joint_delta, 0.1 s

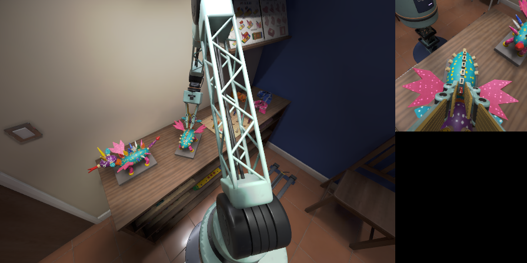R joints 28 47 98 14 63 16, 651 -252 185, -28 40 -87, 81 58 0, 16. Torso joints 220. Camera 44 159 832, 56 -45 -70, -63 -78 0

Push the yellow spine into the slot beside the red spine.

R500496497499507502500
